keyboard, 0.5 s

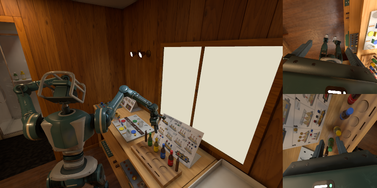R 130 661 915, 17 99 -2, -32 4 -95, 38. L -669 459 1101, 0 100 0, 99 0 16, 110. Base. Camera 893, 0 34 94, 100 0 0

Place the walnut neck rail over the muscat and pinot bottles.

R> a60 f16 w101 i1 e11 j2
